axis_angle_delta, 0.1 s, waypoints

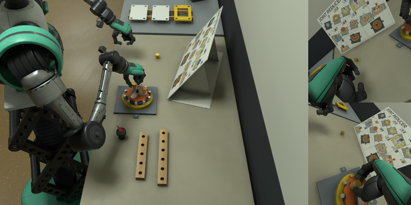R 376 -1 83, 3 1 -100, 95 30 3, 18, tips 15 28 124, 23 61 125, 5 62 124, -10 42 56, -22 42 51. L 396 258 100, 1 0 -100, -94 34 -1, 11, tips 17 -28 106, 17 -66 108, 6 -44 74, -10 -40 66, -21 -39 59. Base. Camera 141 -1041 1051, 21 67 -72, 95 -30 0

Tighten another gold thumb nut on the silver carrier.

right position: 0.0 -0.1 -0.1; rotation: 0.01 0.02 1.00 28.0; gripper: 2.4; thumb: 0.0 -0.3 -0.1; index: 0.0 0.4 0.0; middle: 0.0 0.2 0.0; ring: 0.0 0.0 0.0; little: 0.1 -0.1 0.2
left position: 0.0 0.0 0.0; rotation: -0.27 -0.06 0.96 0.6; thumb: 0.1 0.0 0.0; index: 0.0 0.0 0.1; middle: 0.0 0.0 -0.1; ring: 0.0 0.0 0.0; little: 0.0 0.0 0.0
base: 0.0 0.0 0.1
